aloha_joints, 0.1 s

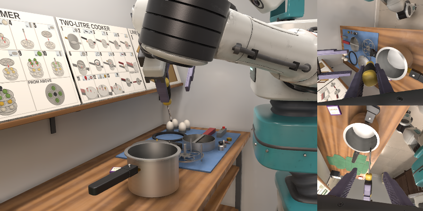R joints 108 64 -89 120 129 -62 -33, 380 -91 326, 4 70 -71, -100 5 0, 75. L joints 105 52 -86 120 -60 56 -111, 382 23 317, 4 -70 -72, -4 71 -70, 29. Torso joints 374. Base. Camera 194 789 412, 26 -95 -16, -97 -26 -3
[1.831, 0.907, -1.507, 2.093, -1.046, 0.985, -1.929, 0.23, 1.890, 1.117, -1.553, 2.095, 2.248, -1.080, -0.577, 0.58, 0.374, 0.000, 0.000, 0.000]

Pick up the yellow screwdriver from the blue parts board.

[1.945, 0.909, -1.584, 2.198, -1.251, 0.934, -1.514, 0.00, 1.822, 1.293, -1.564, 2.158, 2.209, -1.081, -0.643, 0.58, 0.374, 0.000, 0.000, 0.000]
